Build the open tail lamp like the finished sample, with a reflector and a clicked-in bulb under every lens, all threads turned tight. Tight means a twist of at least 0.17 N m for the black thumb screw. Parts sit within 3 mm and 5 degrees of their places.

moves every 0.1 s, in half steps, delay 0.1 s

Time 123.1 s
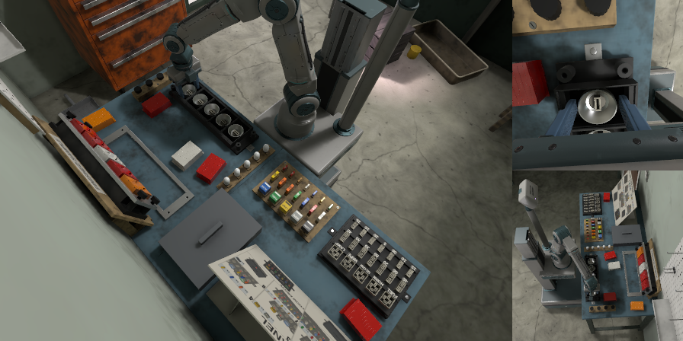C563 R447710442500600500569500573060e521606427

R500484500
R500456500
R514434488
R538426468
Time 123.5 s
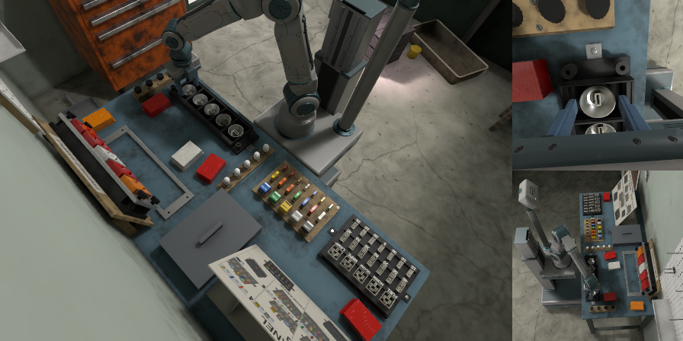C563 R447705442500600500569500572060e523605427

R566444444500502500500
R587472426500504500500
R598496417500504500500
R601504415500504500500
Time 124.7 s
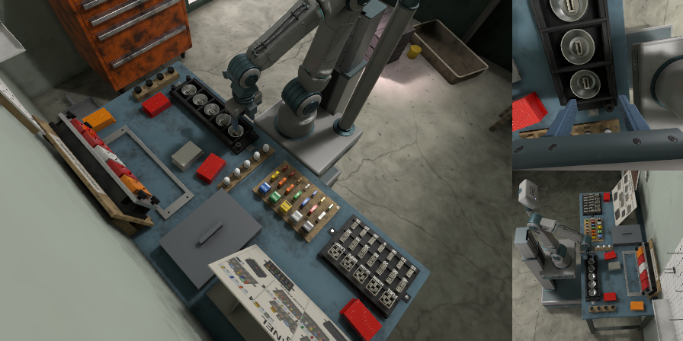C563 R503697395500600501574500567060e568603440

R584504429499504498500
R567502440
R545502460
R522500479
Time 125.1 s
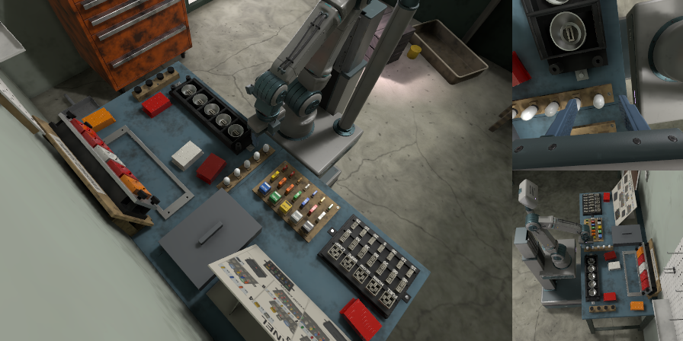C563 R519698382499600501576500565060e572604443

hold
hold
hold
hold
R499500498500500500472
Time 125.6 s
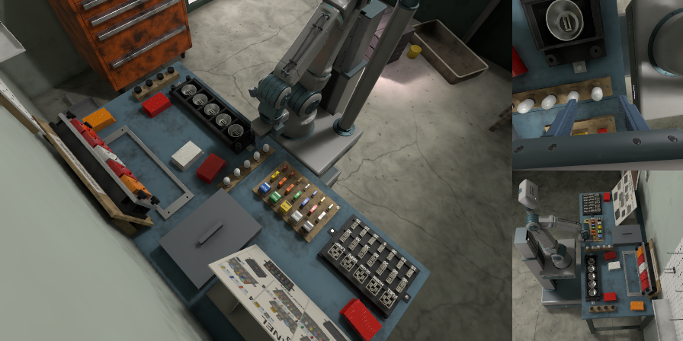C563 R520698381500600500576500565060e572604443

hold
hold
hold
R500512500
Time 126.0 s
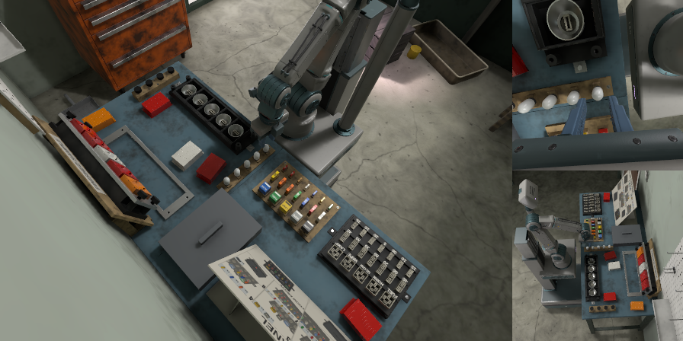C563 R520698381500600500576500565032e571604443

R500532500
R500542500
R500536500
R500524500
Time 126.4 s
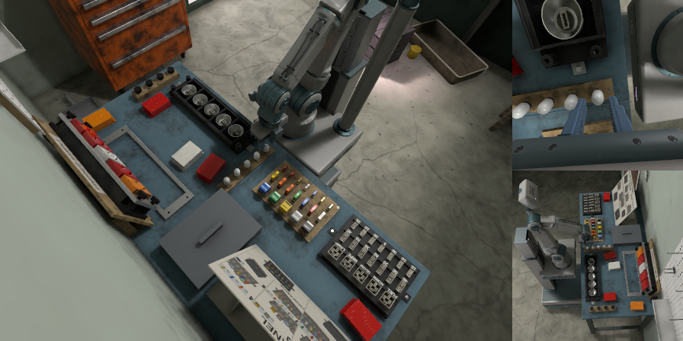C563 R520702381500600500576500565032e569603441

R500516500
R500510500
hold
hold
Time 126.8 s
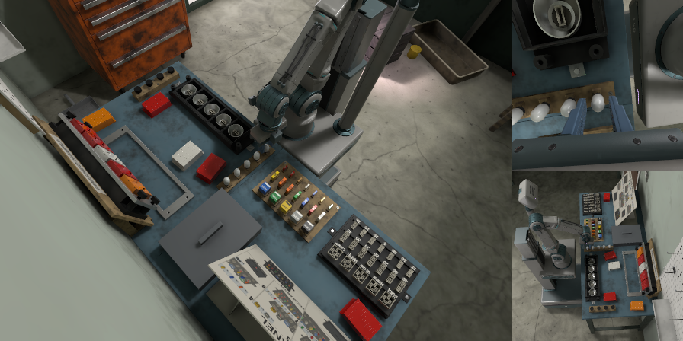C563 R520707381500600500576500565032e567603439

hold
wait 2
R500500500500500500477
hold
hold
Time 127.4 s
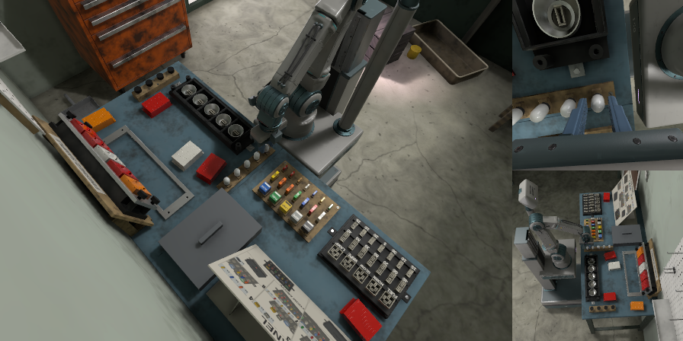C563 R520707381500600500576500565030e567603439

hold
R500486500
R500462500
R498432501
R494408502
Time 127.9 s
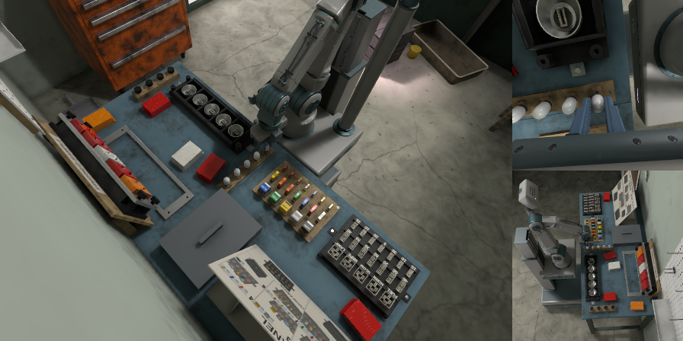C563 R520704380500600500576500565019e569603441

R473410518
R440438538
R412470556e490496485
R400494564500500500500e475490474
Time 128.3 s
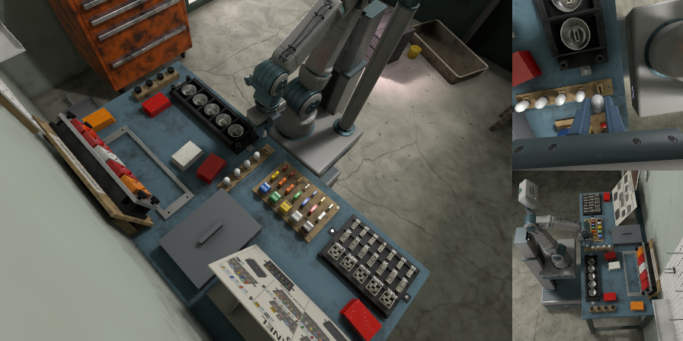C563 R517689383500600500576500565019e573605445

R408518559e465488472
R425544548
R452562530
R478566514
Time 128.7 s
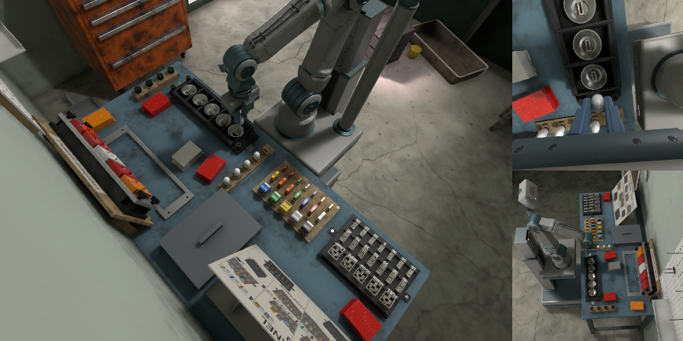C563 R496690396500600499576500565019e567603440

R495552504
R500526500
hold
hold
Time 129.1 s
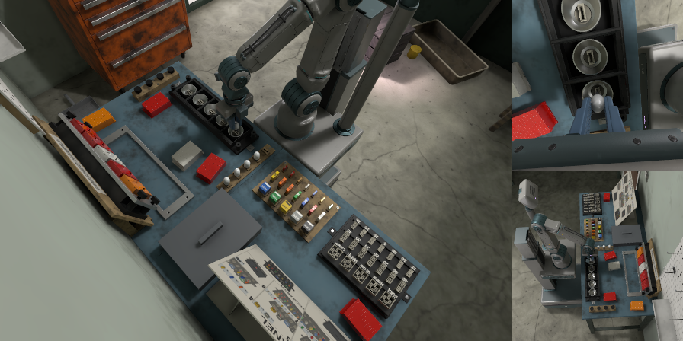C563 R493700397500600500576500565019e562602437

hold
hold
R500510500
R501520502
R501520502
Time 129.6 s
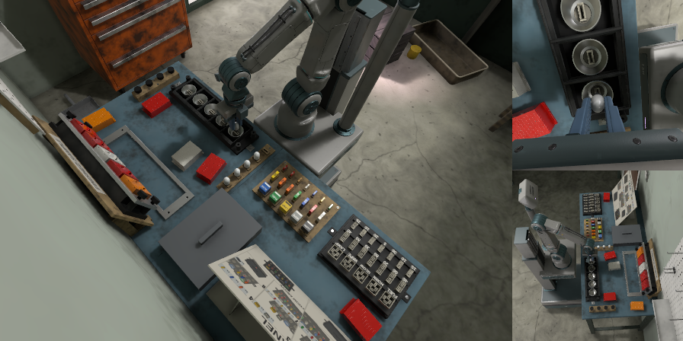C563 R494702397500600500576500565019e561602437

R500514500
R497508500500502500500
R498506501
R500502500
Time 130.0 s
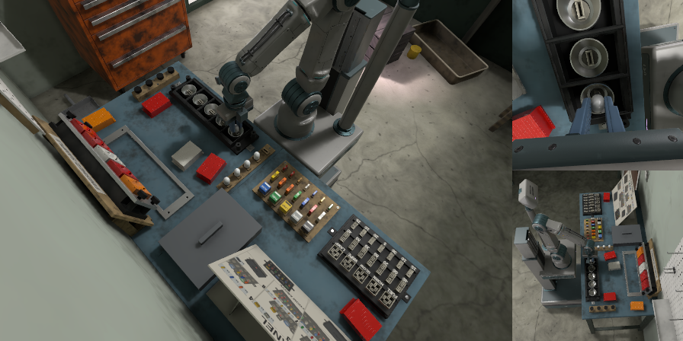C563 R493704397500600500576500565019e560601436

hold
R500500500
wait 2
R500506500
R500512500
R500514500
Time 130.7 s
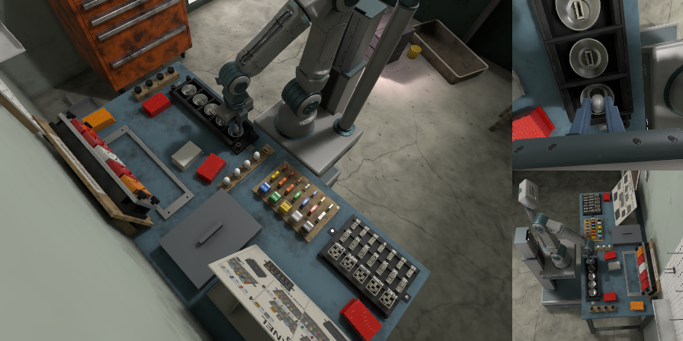C563 R494705397500600500576500565019e559601435

R500518500
hold
hold
R500508500
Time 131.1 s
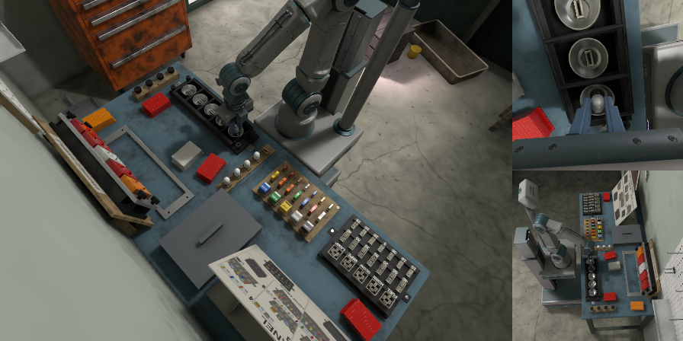C563 R494705397499600500576501565019e559601435

R500500500
R500498500
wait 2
R500498500500500500513
hold
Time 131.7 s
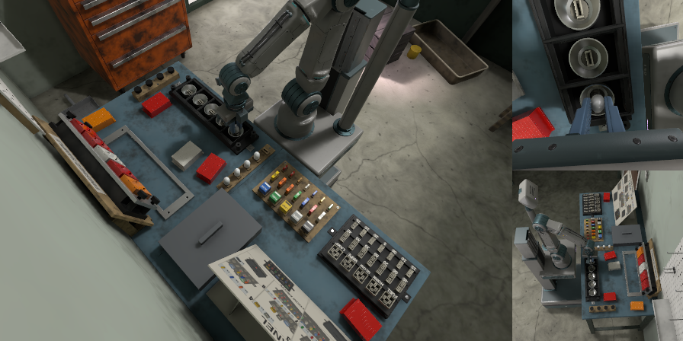C563 R494705397500600500576500565019e559601435

hold
hold
R500484500
R500458500
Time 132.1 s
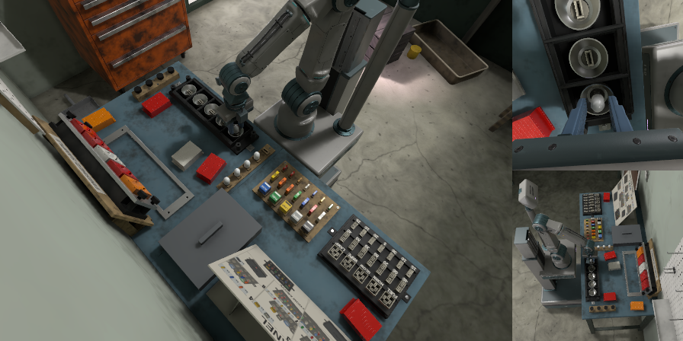C563 R494705397499600500576500565032e559601435

R516444479
R542454444
R562476416
R569500408
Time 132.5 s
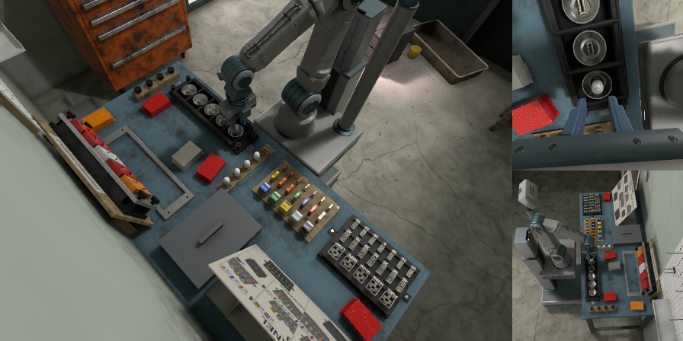C563 R497696392499600500576501565032e564602438

R564512415499498498500
R554514428
R537508451
hold
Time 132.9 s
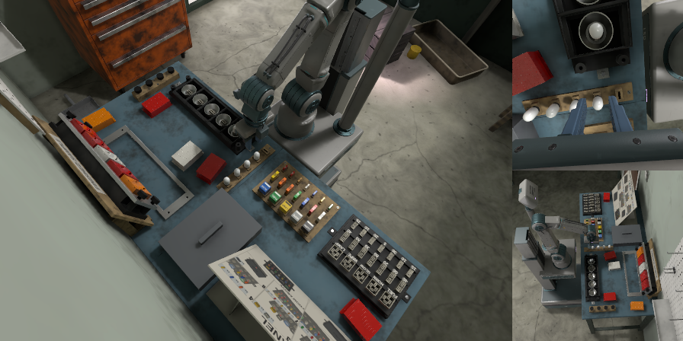C563 R510697375500600500576500565032e562602437

R503502495
hold
hold
hold
R500524500
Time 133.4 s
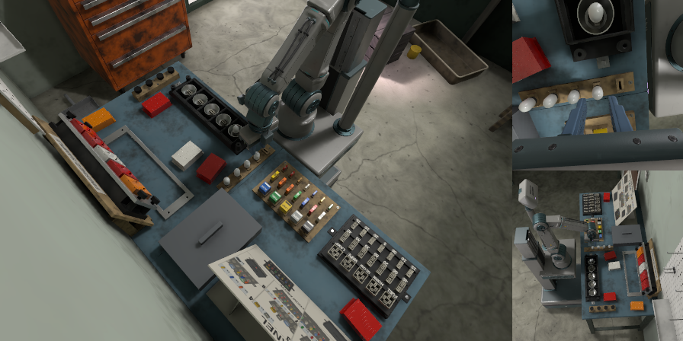C563 R512697373500600500576500565032e561602436

R500544500
R500546500
R500532500
R500520500
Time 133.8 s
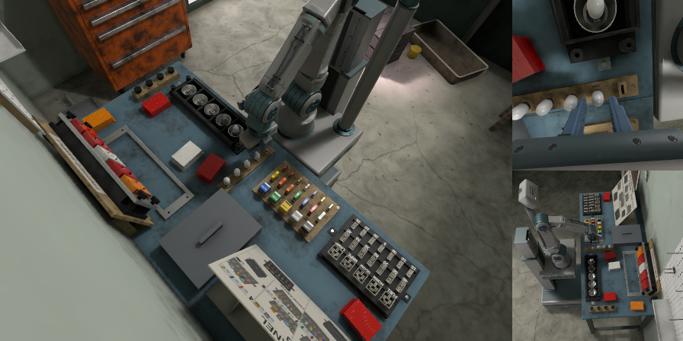C563 R512704372500600500576500565032e558601434

R500514500
R500508500
hold
hold
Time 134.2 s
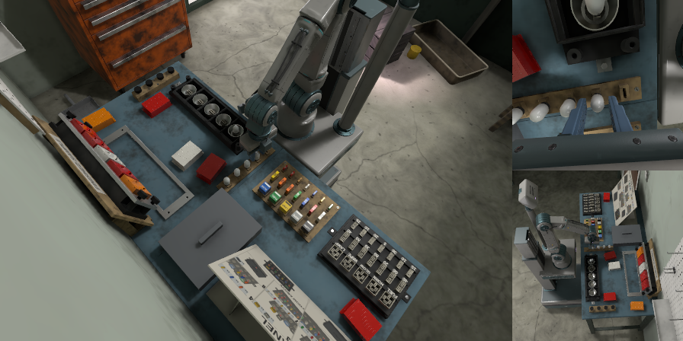C563 R513707373500600500576500565032e557601432

hold
hold
R500498500500500500477
hold
R500500500
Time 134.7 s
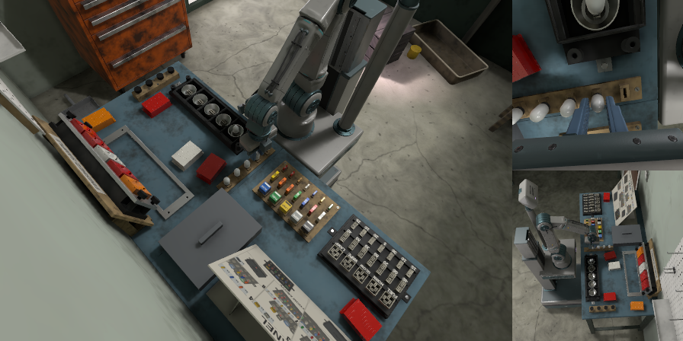C563 R512707372500600500576500565019e557601432

hold
R500486500
R500460500
R497428503
R494404508
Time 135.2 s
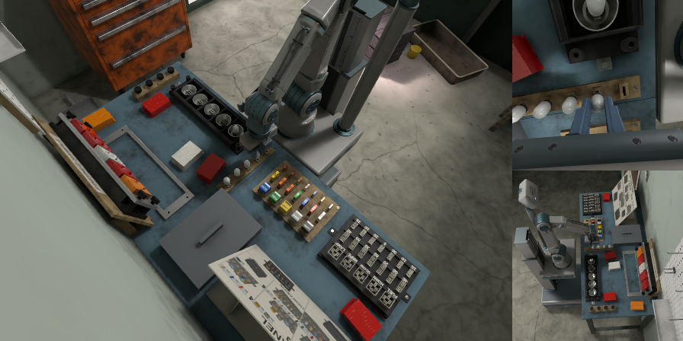C563 R512705372500600500576500565019e559601434

R476408528
R451440560e529506515
R428474585
R421494596
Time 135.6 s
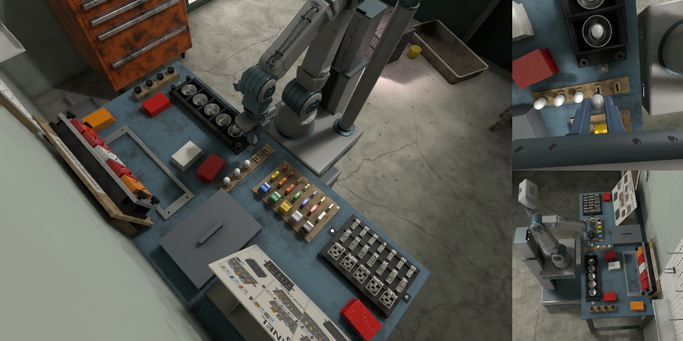C563 R509688376500600499576501565019e566602440

R420500597
R420506597
R423520589
R437542574
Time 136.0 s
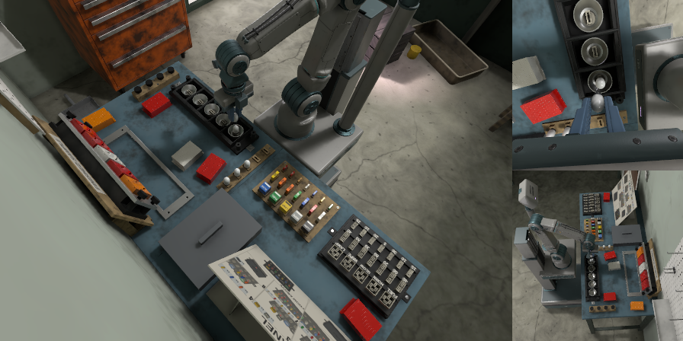C563 R491686398500600499576500565019e565602439

R459560550503500500500
R481566524
R495554507
R500528500
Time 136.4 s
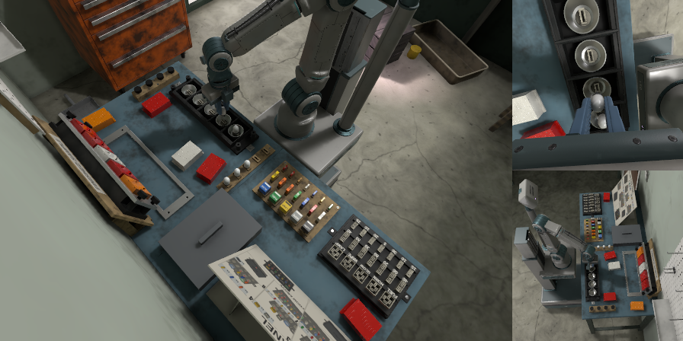C563 R482697409501600500576499565019e557601435

hold
hold
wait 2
R500510497
R500518497
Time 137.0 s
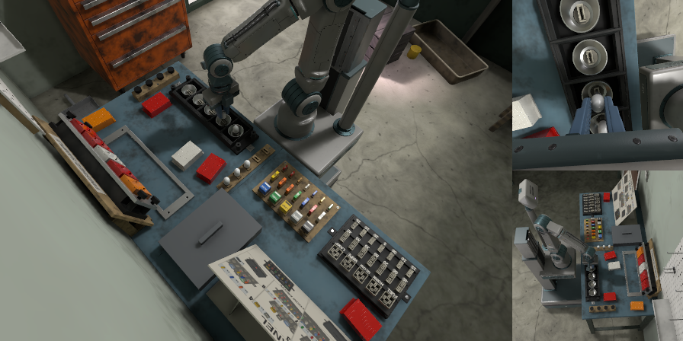C563 R482700409500600500576500565019e556601435

R500520497
R500514500
R500510500
hold
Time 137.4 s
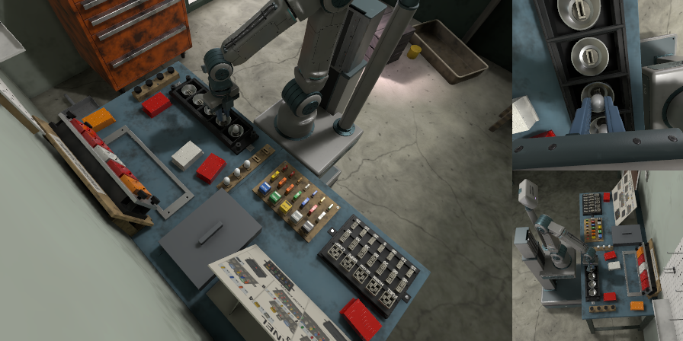C563 R482703408500600500576500565019e554601434

R500504500
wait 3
R499504498
hold
R502504499
hold
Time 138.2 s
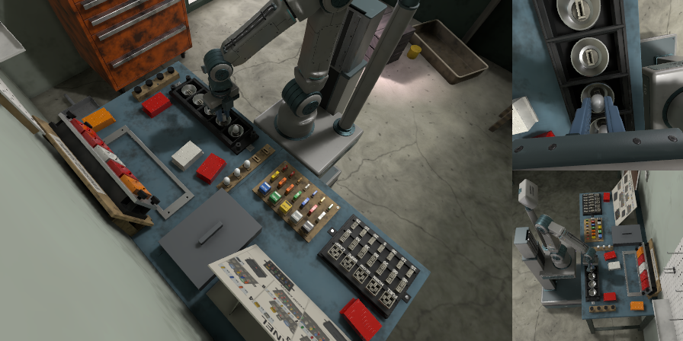C563 R482704408500600501576499565019e553601433

R501504502
hold
R498504501
hold
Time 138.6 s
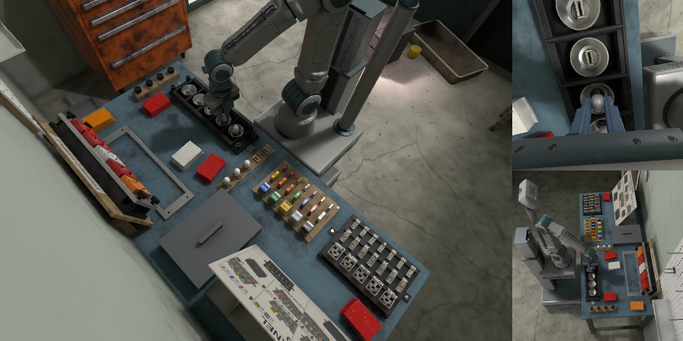C563 R482704408500600500576500565019e554601434

hold
R502498499
hold
R500500500
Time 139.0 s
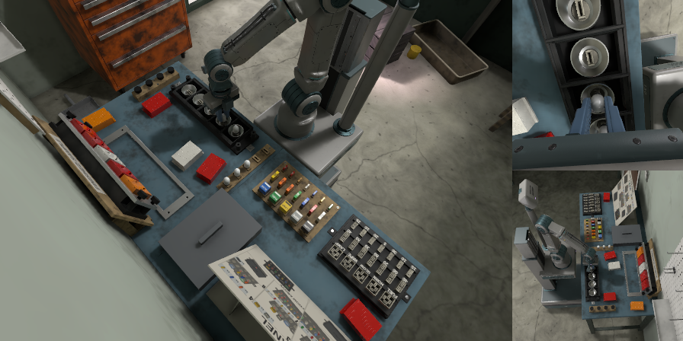C563 R482704408500600500576500565019e553601433

hold
hold
R500506500
R500512500
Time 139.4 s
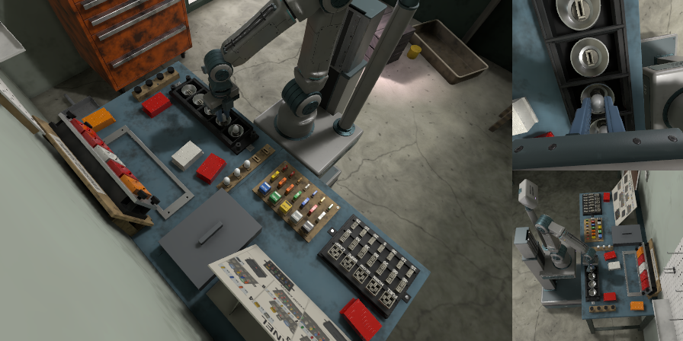C563 R482704408500600500576500565019e553601433

R500516500
R500516500
R500518500
R500514500
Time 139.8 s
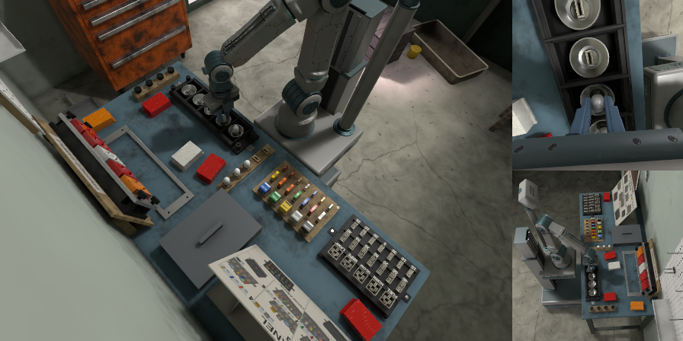C563 R482705408500600500576500565019e553601433

R500506500
R500500500
R500498500
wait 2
R500496500500502500513
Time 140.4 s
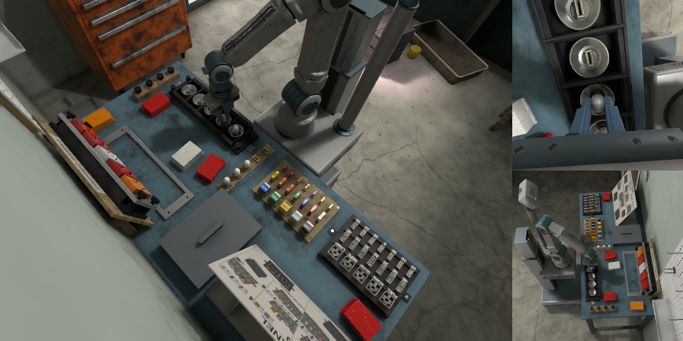C563 R482705408500600500576500565019e553601433

hold
hold
hold
R499488498
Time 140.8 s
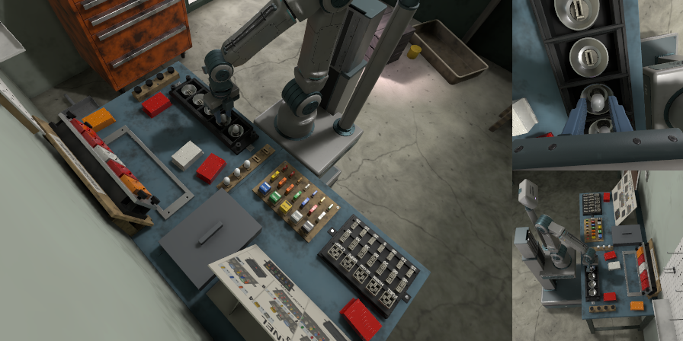C563 R482705408500600500576500565032e553601434

R500464500
R509448482
R524448454
R539466422
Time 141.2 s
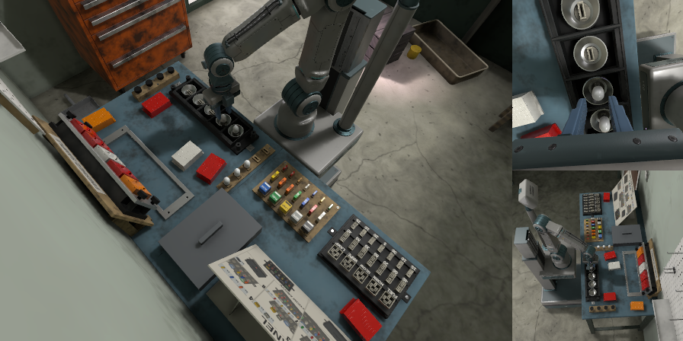C563 R483697406500600500576500564032e557601435

R548490405
R551506396
R553512395
R551510399
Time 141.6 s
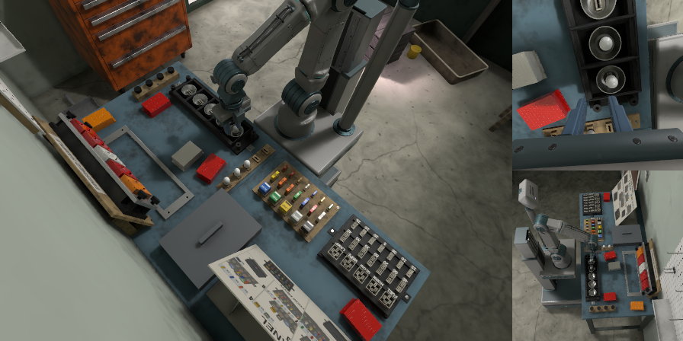C563 R493695387500600501576500565032e558601435

R548510405
R542510417
R534508432
R522504455
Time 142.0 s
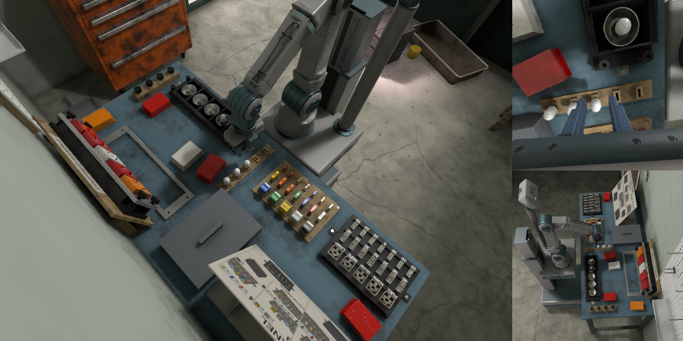C563 R503697368500600500576500565032e553601430

R510504478
hold
R500500500500498500500
hold
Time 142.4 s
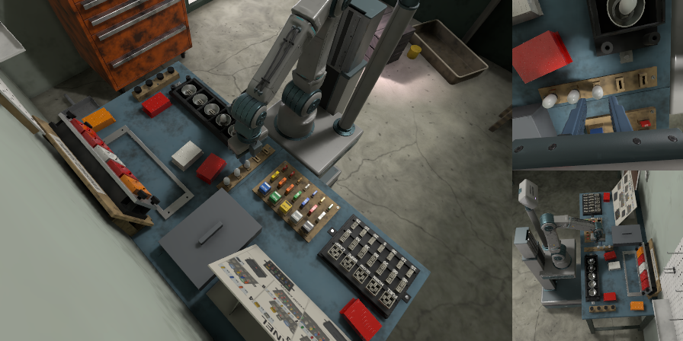C563 R505698364500600500576500565032e551601428

hold
hold
R498522501
R498542504
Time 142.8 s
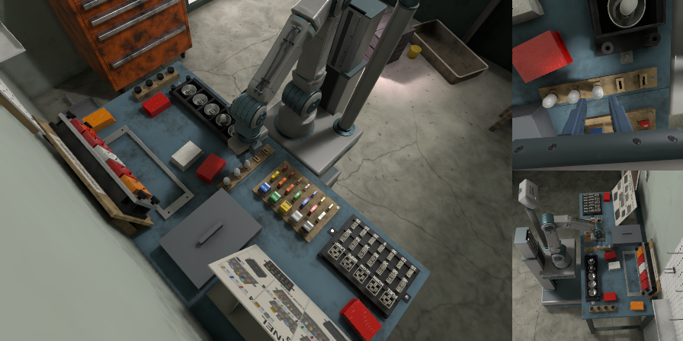C563 R505698364500600500576500565032e551601428

R498546504
R500532503
R500520500
R500512500
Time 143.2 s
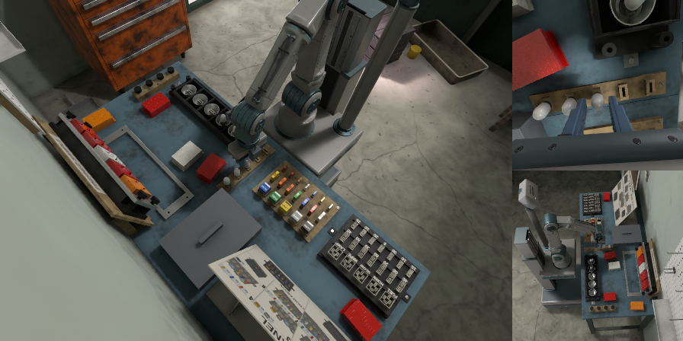C563 R505706365500600500576500565032e549601425

R500506500
hold
hold
hold
hold
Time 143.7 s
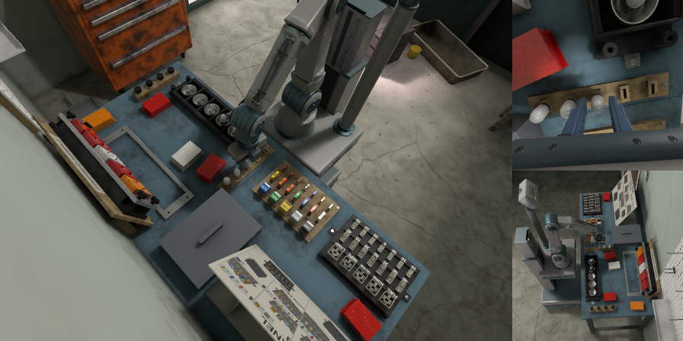C563 R504707365500600500576500565032e548601425

R500500500500500500477
hold
hold
hold
R500484500
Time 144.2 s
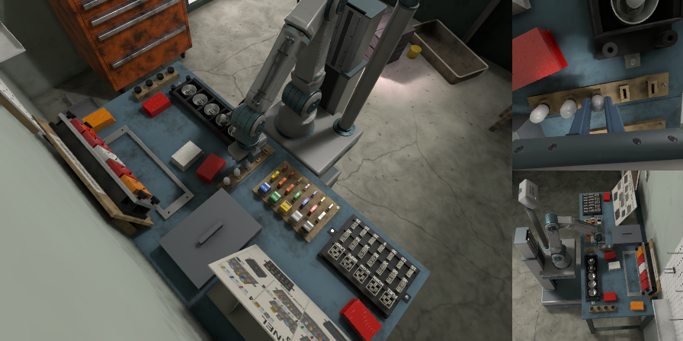C563 R505707365500600500576500565019e548601425

R500456500
R497424505
R492400512
R475408539
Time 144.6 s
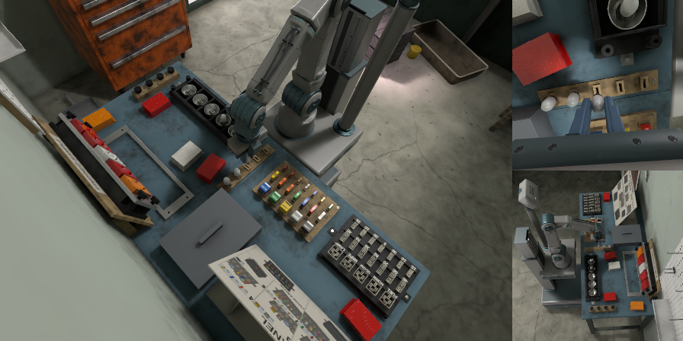C563 R504699365500600500576500565019e551601428

R454442576
R438478603
R431496611
R431502613500500500500
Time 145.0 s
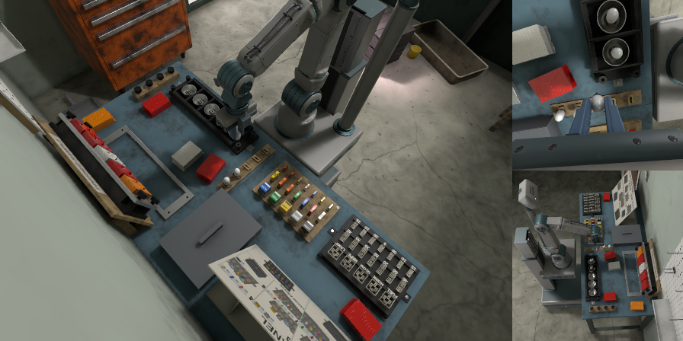C563 R494686381500600500576500565019e558601435

R431504613
R431504613
R430504612
R436518604
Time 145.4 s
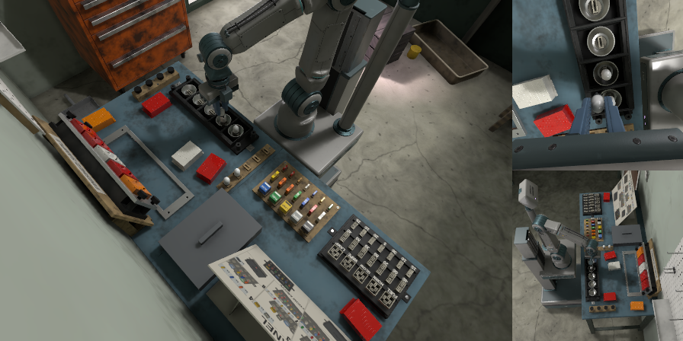C563 R480686404500600499576500565019e558601437

R446540591
R461558562
R481568530
R495556507
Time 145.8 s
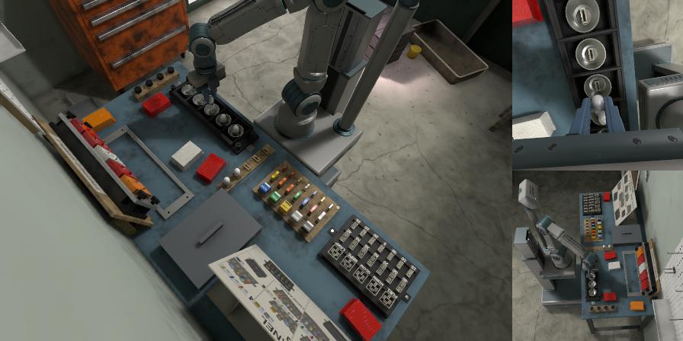C563 R470695420500600500576500565019e551601434

R500528500
hold
R500500500
hold
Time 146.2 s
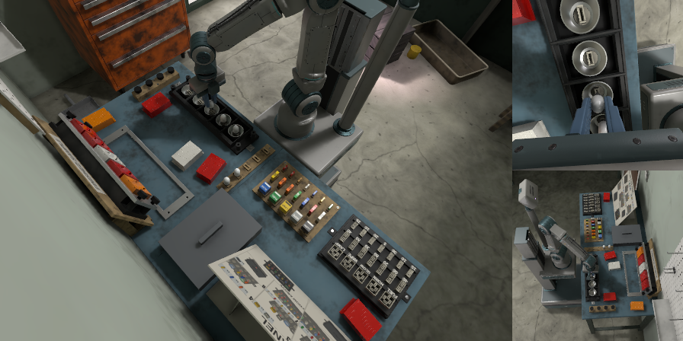C563 R470700420500600500576500565019e547601432

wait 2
R500510497
R500520497
R502520499
R501514502
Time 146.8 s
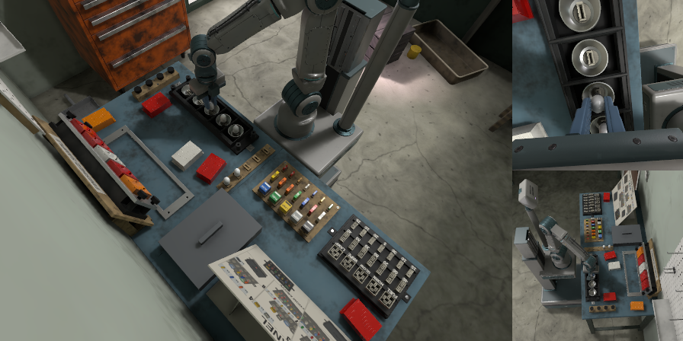C563 R470703420500600500576500565019e546601431

R500508500
R500506500
R500504500
hold
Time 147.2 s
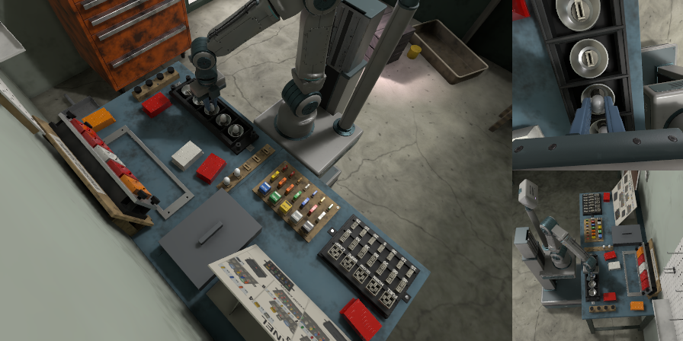C563 R470704420500600500576500565019e545601431

hold
hold
R500504500
R500510500
R500514500
